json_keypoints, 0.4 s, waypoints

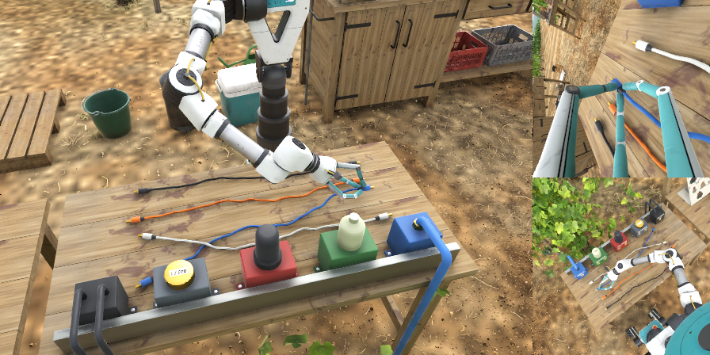R 599 125 812, 7 78 -62, -5 -62 -79, 11, tips 0 -15 199, 10 4 199, -10 3 199. Base. Camera 1380 -362 1705, -70 16 -69, 24 97 -1
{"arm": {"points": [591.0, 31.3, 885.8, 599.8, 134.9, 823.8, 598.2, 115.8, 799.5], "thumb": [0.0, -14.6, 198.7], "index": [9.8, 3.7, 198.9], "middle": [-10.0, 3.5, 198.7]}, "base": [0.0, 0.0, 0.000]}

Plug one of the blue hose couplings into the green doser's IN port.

{"arm": {"points": [558.6, 5.5, 884.1, 617.9, 96.7, 832.5, 612.4, 88.3, 815.2], "thumb": [0.0, -10.0, 197.5], "index": [-1.2, -1.2, 194.9], "middle": [0.3, -1.2, 194.7]}, "base": [0.0, 0.2, 0.000]}
